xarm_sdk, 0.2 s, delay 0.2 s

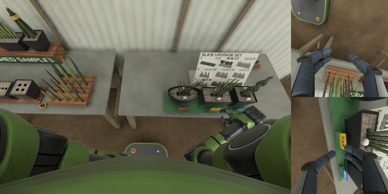R 358 -518 123, 58 1 -82, 82 0 58, 21, tips 0 -18 144, 12 20 147, -12 20 147. L 147 502 216, 15 1 -99, -17 99 -2, 40, tips 0 29 146, 12 -28 146, -12 -28 147. Base. Camera 93 0 941, 43 1 -90, 2 -100 0
right.set_servo_cartesian([357.7, -518.2, 122.7, 144.8, -0.5, 90.3])
right.set_gripper_position(144)
right.move_thumb(0.0, -18.5, 144.3)
right.move_index(11.5, 20.0, 147.1)
right.move_middle(-11.5, 19.8, 146.9)
left.set_servo_cartesian([147.5, 501.8, 215.5, -178.9, 8.8, -170.0])
left.set_gripper_position(271)
left.move_thumb(0.0, 29.3, 145.5)
left.move_index(11.5, -28.1, 146.4)
left.move_middle(-11.5, -28.0, 146.8)
base.move(0.0, 0.0, 0.0)

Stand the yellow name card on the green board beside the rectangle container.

right.set_servo_cartesian([332.5, -517.4, 138.0, 144.9, -0.6, 90.3])
right.set_gripper_position(158)
right.move_thumb(0.0, -20.5, 145.6)
right.move_index(11.5, 20.9, 147.2)
right.move_middle(-11.5, 20.7, 147.0)
left.set_servo_cartesian([147.2, 501.9, 215.5, -178.9, 8.8, -170.0])
left.move_thumb(0.0, 28.4, 145.6)
left.move_index(11.5, -29.0, 146.4)
left.move_middle(-11.5, -28.9, 146.7)
base.move(0.1, -0.2, 0.0)
